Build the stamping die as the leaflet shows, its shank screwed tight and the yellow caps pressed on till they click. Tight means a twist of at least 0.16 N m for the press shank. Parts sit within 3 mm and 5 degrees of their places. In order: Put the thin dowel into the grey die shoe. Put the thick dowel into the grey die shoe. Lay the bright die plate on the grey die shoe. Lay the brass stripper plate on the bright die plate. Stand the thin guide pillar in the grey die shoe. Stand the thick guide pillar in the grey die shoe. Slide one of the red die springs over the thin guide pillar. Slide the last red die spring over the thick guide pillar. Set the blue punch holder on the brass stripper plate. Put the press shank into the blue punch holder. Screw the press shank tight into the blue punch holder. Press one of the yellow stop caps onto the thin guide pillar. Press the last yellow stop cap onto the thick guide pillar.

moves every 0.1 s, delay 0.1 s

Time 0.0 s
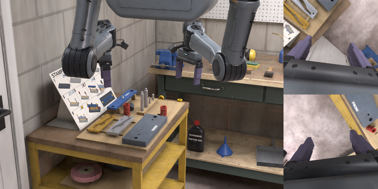C520 R547640685494600500435496576094e573599598 L464636671503600505520504402094e453590581

hold
B501499502
B503497507
B505493513
B508490520
B511487527
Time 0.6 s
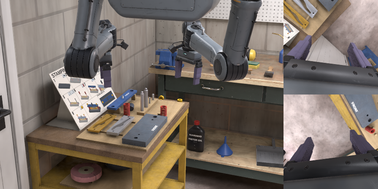C520 R547640686493600500433495574094e575599600 L465636671503600505523504403094e455590580

B514484534
B517481540
B519478546
B522476552
B524474557
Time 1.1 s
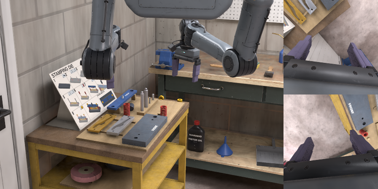C520 R545640694494600499423496564094e584599612 L466636667503600506537504407094e469590576

B526471562
B528469566
B530468570
B532467573
B533465576
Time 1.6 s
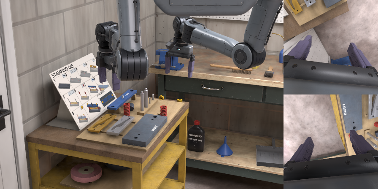C520 R540640706494600498411496545094e597599636 L469636661501600506557504418094e494590573

B534464579
B535463581
B536462583
B536462583
B536462584
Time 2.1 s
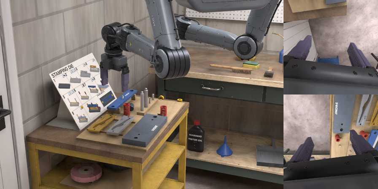C520 R529640719495600496401496516094e604599670 L474636655499600506579504439094e525590579

B536462584
B536463582
B535464580
B534464579
B533465577
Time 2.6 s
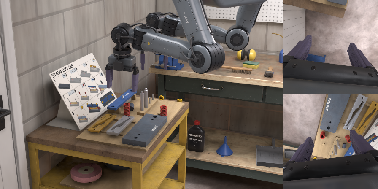C520 R513640729496600495401496484094e600599706 L482636651497600506594504466094e553590594

B531466574
B530468570
B528470566
B526471561
B524473556
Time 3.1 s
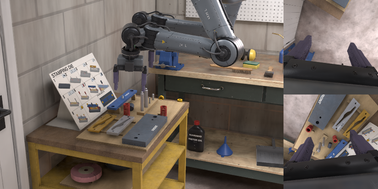C520 R497640733498600494410496456094e588599734 L490636649496600505600504496094e574590614

B521476551
B519479546
B516482540
B514484534
B511487527
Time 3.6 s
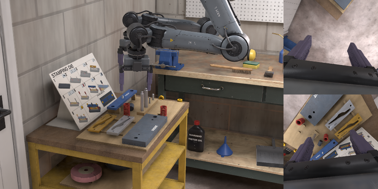C520 R487640733499600494420496440094e576599752 L494636649495600504599504514094e584590631

B508490520
B505494513
B503497507
hold
hold
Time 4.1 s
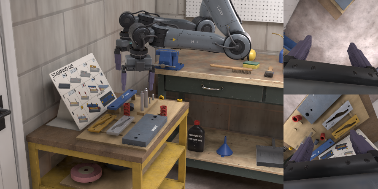C520 R484640732500600494423496436094e570599757 L496636649495600504598504520094e587590637

hold
R500501500 L500501500
R500504500e500504500 L500504500e500505500
R500511500e500512500 L500511500e500512500
R500518500e500519500 L500518500e500519500
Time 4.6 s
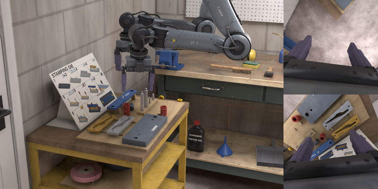C520 R484641732500600494423495436094e570599757 L496638649495600504598504519094e587590637

R500524500e500521500 L500524500e500521501
R500527500e501521499 L500526500e501521503
R500523500e501521500 L500523500e501520502
R500521500e500521500 L500521500e500520501
R500520500e500520500 L500520500e500520500
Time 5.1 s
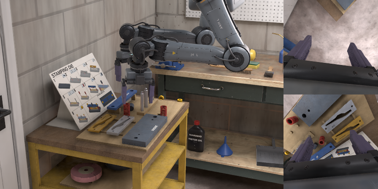C520 R484654732499600493423495436094e570610757 L496651649495600504598504519094e587601638

R501520500e500520500 L500521500e500520500
R500520500e500520500 L500520500e500520499
R500520500e500520500 L500519500e500520499
R500519500e500520500 L500519500e500520499
R500515500e499520501 L500516500e500520497
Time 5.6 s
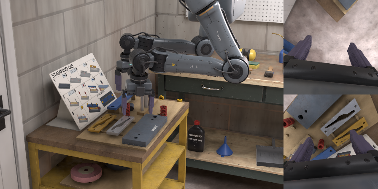C520 R484665732500600493423495436094e570621757 L496662649495600504598504519094e587612638

R500509500e499515501 L500509500e499515495
hold
hold
hold
hold
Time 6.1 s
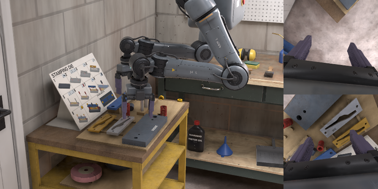C520 R484668732500600494423495436094e570627757 L496665649495600504598504519094e586618637

R500500500 L500500500
hold
L497500502500502501500
L491500505499506503500
L485499508499511504500
L480498511499515506500e486507494
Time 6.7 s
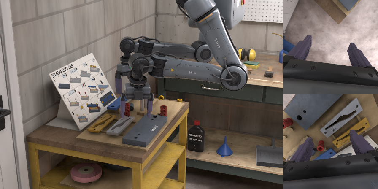C520 R484668732500600494423495436094e570627757 L494665651493600503599506515094e586619637

L474497516498520508500e482508491
L469496520496524509500e478508490
L465494523495527511500e474508490
L461492526494531513500e470508489
L459490530492535514500e466508489
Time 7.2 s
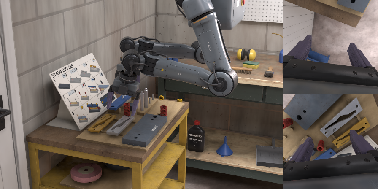C520 R484668732499600494423495436094e570627757 L477663661477597503592523469094e575623631

L457488533490538516500e463507488
L457486535487541518500
L458484537484543519500
L459483538481545520500e453498485
L460483537477546521500e451495486
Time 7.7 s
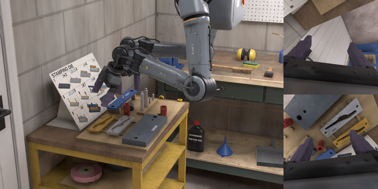C520 R484668732499600494423495436094e570627757 L454655680451587507534527410094e553625623

L462483535474546522500e451491484
L464485531471546522500e451486482
L466487526467546523500e452481481
L469489522464546524500e454477481
L472493517462545524500e456473480
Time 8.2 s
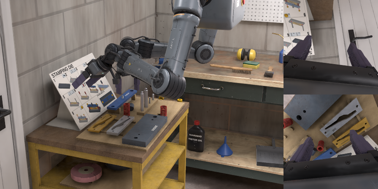C520 R484668732499600494423495436094e570627757 L435648695430570516457477413094e524619613

L475496511461543524500e460469480
L479498508461543523500e465467481
L485501506461542522500e469467482
L492505505462542521500e473467484
L498509503463542520500e478468485
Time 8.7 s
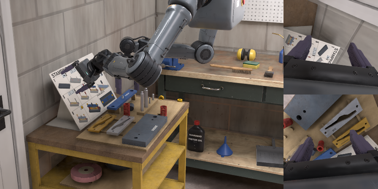C520 R484669732499600494423495436094e570627757 L422646701423554535448416516094e503602603

L504512501465541519500e482469487
L510515498468541517500e485471488
L515518494470540516500e488472488
L518520489472538515500e491474489
L519520485475537513500e493476490
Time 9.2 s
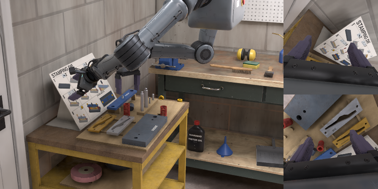C520 R484668732499600493423495436094e570627757 L426654700440558554516443580094e494586596

L520519481477536511500e495477490
L521518477480534510500e497478490
L520517474483531508500e499480491
L520516472485528507500e500481491
L519513472487526506500e501484492
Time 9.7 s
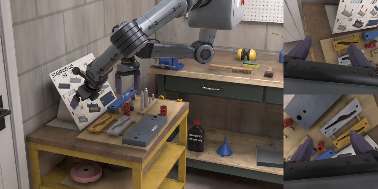C520 R484668732499600493423495436094e570627757 L436664690462570560570479569094e491574590

L518511472490524505500e502485492
L517509473492521503500e502486493
L516507476493518502500e502488494
L514506479494516502500
L512504482496513502500
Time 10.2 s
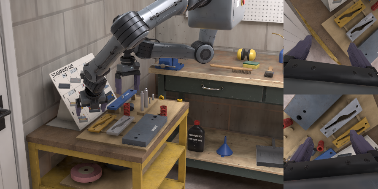C520 R484668732500600493423495436094e570627757 L447670674483580558595497532094e492566586

L510503485497510501500
L508502488498508500500
L505502492499505500500
L502501496500503500500
L501500499
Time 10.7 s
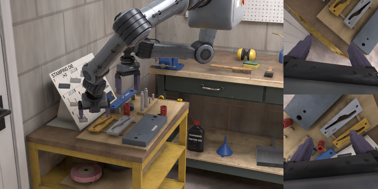C520 R484668732500600493423495436094e570627757 L451671667490582557598500518094e494563584

hold
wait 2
R499500501500499500500
R497499503501497502500
R494497507504492504500
R490495513506487507500
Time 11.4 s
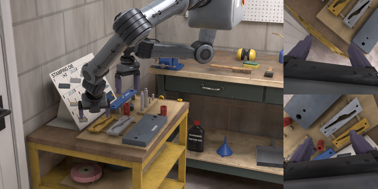C520 R483668733499600494424495435094e570627758 L452671667491582557599500516094e494563584

R486492517509482509500
R483489520512476510500
R481487523514471511500
R480485525517466512500e495494540
R481482525520462512500e494491546
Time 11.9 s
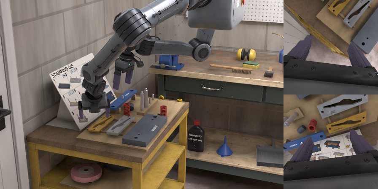C520 R475663742481598509456500410094e568627770 L452671667491582557599500516094e494563584

R482481525523459510500
R485482525527456508500
R489483524529454506500
R494484523531454504500
R500487522533453501500e503472551
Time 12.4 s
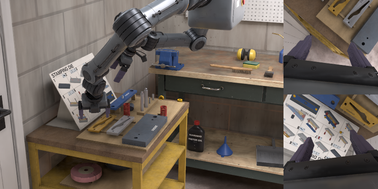C520 R466654756450583523530542414094e566619797 L452671667491582557599500516094e494563584

R506491524535453498500e508470548
R513496524535455496500e511467547
R518499525534457494500e513464545
R523502526533458492500e516462541
R529504527532460491500e520462536
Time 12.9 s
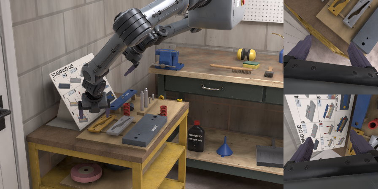C520 R471649769432571520573569504094e569601824 L452671667491582557599500516094e494563584

R533505527529463490500
R536506526526466489500
R536507525523470489500e523465522
R536506523521473490500e522467518
R535505520517476491500e523472513
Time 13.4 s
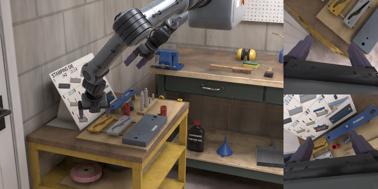C520 R489652783434574513552533579094e581581840 L452671667491582557599500516094e494563584

R533504516514479491500e521476510
R528503513511483492500e518481507
R523502511508486494500e516483505
R519502508506490495500
R512501505504493497500
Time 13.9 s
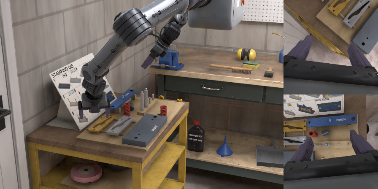C520 R505654792442581509520504598094e592568846 L452671667491582557599500516094e494563584

R506501502
R502500500500499499500
hold
hold
hold
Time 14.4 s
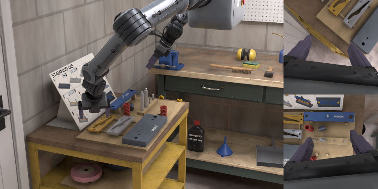C520 R509654793444582508514500599094e595566846 L452671667491582557599500516094e494563584

R500509501500500500460
R500520501500500500460
R501532500500500500460
R500540499
R500546500501500501460
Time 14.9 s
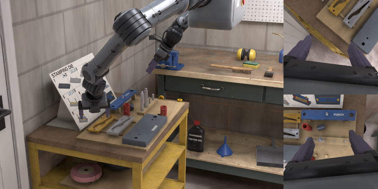C520 R509662794444582508514500599082e593570845 L452671667491582557599500516094e494563584

R500547500501500501461e485524491
R501545500
R500539501 L500500500
R500531500
R500522500
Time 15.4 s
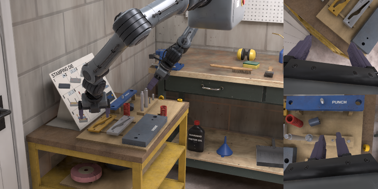C520 R509687794443582508514500599029e586583840 L452671667491582557599500516094e494563584

R501512500
hold
R500500500
hold
hold
hold
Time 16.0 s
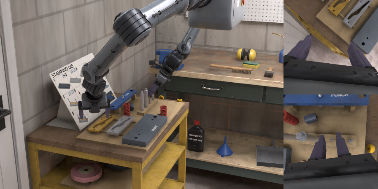C520 R509693794443582508514500599029e585586838 L452671667491582557599500516094e494563584

R499505500
R497511501499500499500
R498517500
R499518500
R501516499
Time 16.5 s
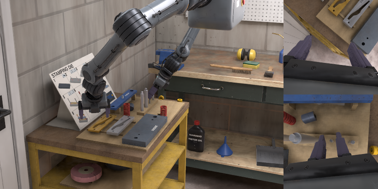C520 R508698794444583508514500599029e583588837 L452671667491582557599500516094e494563584

R500510500
R500505501
hold
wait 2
R500500500500500500472
hold
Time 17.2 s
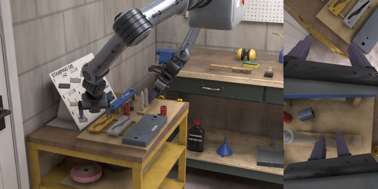C520 R508702794444582508514500599029e582591835 L452671667491582557599500516094e494563584

hold
hold
hold
hold
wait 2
R500497500
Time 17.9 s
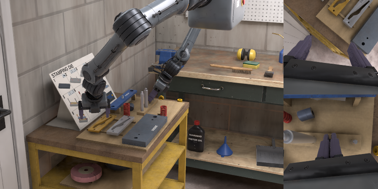C520 R508702794444582508514500599007e582591835 L452671667491582557599500516094e494563584

R500491500
R500484500
R500479500
R502474498500499500500
R504468494500498500500
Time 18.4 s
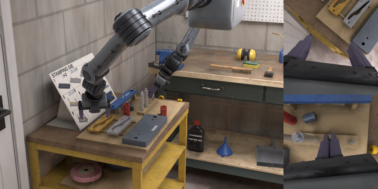C520 R508694794444582508514500599007e584588837 L452671667491582557599500516094e494563584

R514471487500496500500e511483509
R527480478500493501500
R532490468500492501500
R527497458500491500500
R511499452500491500500
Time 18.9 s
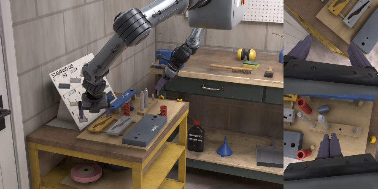C520 R520683782443582501503500600007e590582840 L452671667491582557599500516094e494563584

R496500450500492500500
R488500449500492500500
R484500450500492500500e469524481
R482500451500493500500e467522479
R482499451500493500500
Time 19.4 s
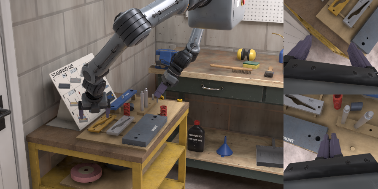C520 R516683755443582493487500599007e580594832 L452671667491582557599500516094e494563584

R483499450500493500500
R483500450500493500500
R483500451500493500500
R482499451500492500500
R483499451500492500500
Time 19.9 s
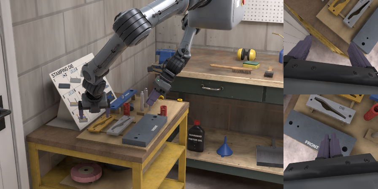C520 R507683727445582486474499597007e565606817 L452671667491582557599500516094e494563584

R483499450499493500500
R484502450500493500500
R484507452500492500500
R487513458500493500500
R491520468500495500500
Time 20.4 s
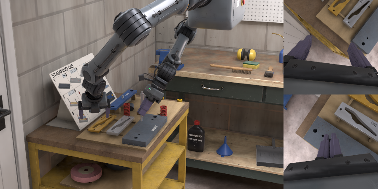C520 R498684703447582479462499592007e554614797 L452671667491582557599500516094e494563584

R495521479
R498518488499499500500
R500511494
hold
R500501500
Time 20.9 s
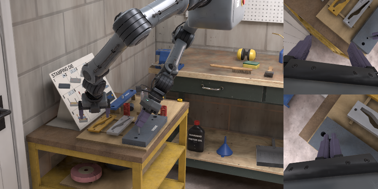C520 R496694692448582476457500590007e550617786 L452671667491582557599500516094e494563584

hold
hold
hold
R500501500501500499500
R500503500
R499505500
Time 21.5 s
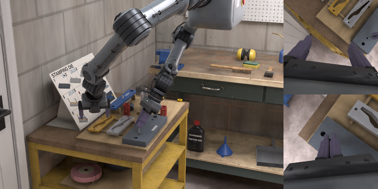C520 R496694692449583476457500590007e551617785 L452671667491582557599500516094e494563584

R499505501
R500505501
R500505500e504503498
R500506500e504503497
R500506500
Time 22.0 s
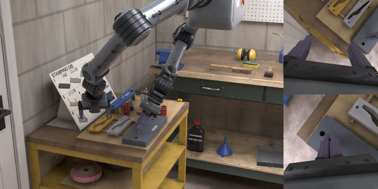C520 R495697692449583476457500590007e551617784 L452671667491582557599500516094e494563584

R500506500
R500505500
R500505500
R500505500
R500505500
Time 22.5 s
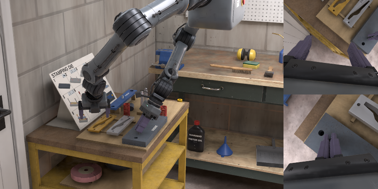C520 R495700692449583476457500590007e552618783 L452671667491582557599500516094e494563584

R500504500
hold
hold
R500500500
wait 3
R500500500500500500521
hold
hold
